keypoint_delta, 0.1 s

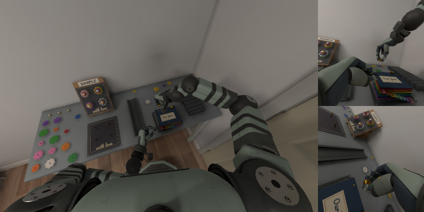R 0 559 366, -1 100 0, -70 -1 72, 10, tips 12 27 104, 20 50 106, 5 50 105, -8 36 46. L -29 583 219, 72 37 58, 50 30 -81, 0, tips 13 -35 104, 20 -42 105, 6 -42 105, -9 -35 50. Base. Head -6 57. Camera 686, 0 84 54, 100 0 0

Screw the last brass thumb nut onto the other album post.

R496500500494500508509500493t501514495i499491497m500494497r500500500 L497500500502502497498499504t500498499i500501500m500502499r500500499 B500501501
